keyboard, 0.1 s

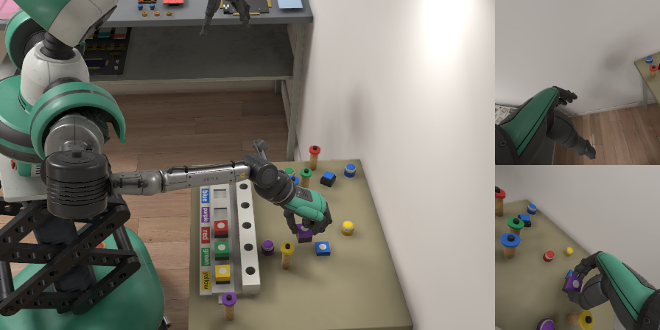R 131 889 777, 2 100 -1, 99 -2 13, 25, tips 15 26 124, 23 66 126, 6 66 125, -10 43 56, -22 42 50. L -51 672 1258, 0 100 0, -91 0 -42, 96, tips 15 12 123, 21 -106 124, 4 -106 125, -13 -107 122, -28 -104 102. Base. Camera 960, 1 67 74, 100 -1 0

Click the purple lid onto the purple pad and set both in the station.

R> a14 r2 w10 q7 x15
